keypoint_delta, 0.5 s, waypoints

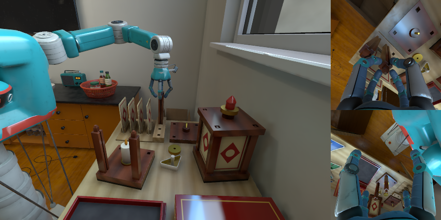R -376 85 255, 0 100 0, 25 0 97, 126, tips 0 -73 123, 72 0 123, 0 72 123, -72 0 123. L -17 248 675, -1 100 0, 100 1 -6, 28, tips 0 21 123, 21 0 123, 0 -21 123, -21 0 123. Base. Camera 427, 1 43 90, 100 -2 0

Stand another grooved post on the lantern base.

R500500500 L503510502504500500495500501i500500500m500500500r500500500
